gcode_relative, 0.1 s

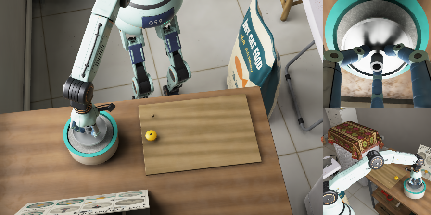R 494 -429 117, 0 -1 -100, 77 -63 1, 28, tips 0 -22 146, 19 11 146, -19 12 146. Base. Camera 1322 -460 1622, -47 17 -87, 37 93 -1

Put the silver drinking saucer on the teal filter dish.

G91 G1 X0.0 Y0.0 Z0.0 A0.0 B0.0 C0.0 S37.0
M100 (thumb) 0.0 -5.0 0.2
M100 (index) 4.2 2.5 0.2
M100 (middle) -4.2 2.4 0.2
